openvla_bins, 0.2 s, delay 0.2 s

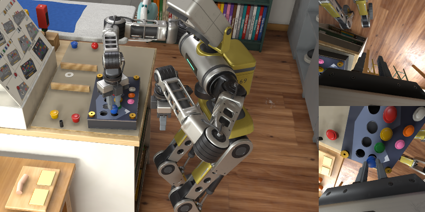R -175 -5 1690, -4 76 65, 81 -35 46, 23. L 12 60 1556, -4 76 65, 2 65 -76, 34. Base. Camera 2071, 4 -76 -65

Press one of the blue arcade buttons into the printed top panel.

128 136 135 128 128 128 27 128 128 128 128 128 128 79 128 128 128
